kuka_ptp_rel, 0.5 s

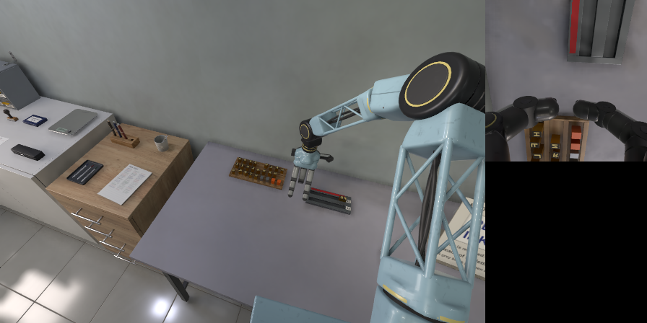R joints 8 50 27 97 -35 41 -138, 751 137 827, 2 -2 -100, -100 7 -2, 16, tips 0 -21 158, 30 123 159, 0 18 160, -30 125 157. Torso joints 493. Camera 18 224 1645, 67 17 -72, 25 -97 0

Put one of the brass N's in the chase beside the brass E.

PTP_REL {A1 -8.68, A2 4.76, A3 -0.39, A4 -8.94, A5 1.69, A6 3.98, A7 3.96}
GRIP(16.2)
SET_index({index_x 0.0, index_y 1.5, index_z -1.1})
